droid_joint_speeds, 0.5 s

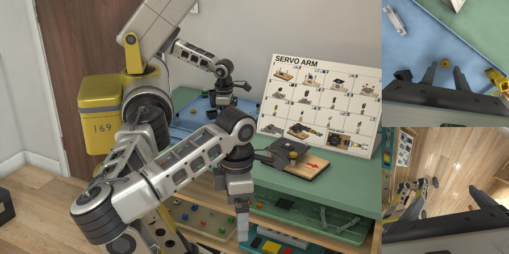R joints 97 110 -74 134 -76 108 -155, 220 -409 249, 0 0 -100, 0 -100 0, 110. L joints 81 90 -104 116 -101 69 12, 315 409 47, 0 0 -100, -28 -96 0, 40. Torso joints 415. Base. Camera 90 -1194 876, 5 88 -46, 99 -9 -6

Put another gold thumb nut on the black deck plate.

[0.00, 0.00, 0.00, 0.00, 0.00, 0.00, 0.00, 0.00, -0.10, -0.07, -0.06, -0.08, -0.06, -0.15, -0.01, 0.63, 0.000, 0.000, 0.000, 0.000]
